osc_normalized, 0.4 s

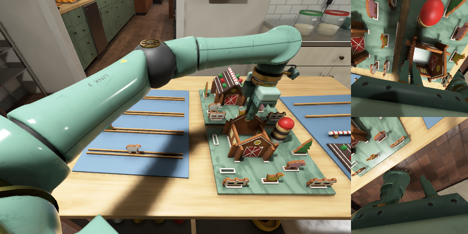R 447 -214 179, 1 1 -100, 26 -96 -1, 55. L 614 67 120, 0 0 -100, -83 -57 0, 6. Base. Head 34 43. Camera 166 47 465, 60 41 -68, 56 -83 0

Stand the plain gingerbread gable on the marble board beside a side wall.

[0.000, 0.000, 0.000, 0.000, 0.000, 0.000, 0.00, -0.004, 0.001, -0.050, 0.000, 0.000, 0.000, 0.89, 0.000, 0.000, 0.000, 0.000, 0.000]
